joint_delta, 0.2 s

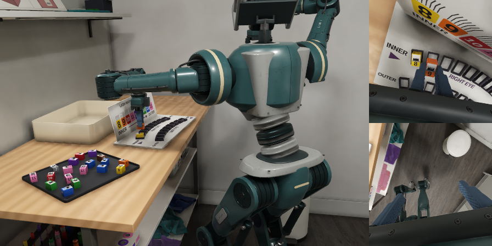R joints -21 137 33 98 -47 88 -150, 416 -296 1136, 0 0 -100, 0 -100 0, 110. L joints 84 61 -88 102 87 -88 99, 454 311 889, -1 0 -100, 85 -53 -1, 19. Torso joints 354. Base. Camera -886 775 1314, 85 -43 -29, -46 -89 -4

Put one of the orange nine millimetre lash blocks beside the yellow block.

L498492501493499501502496
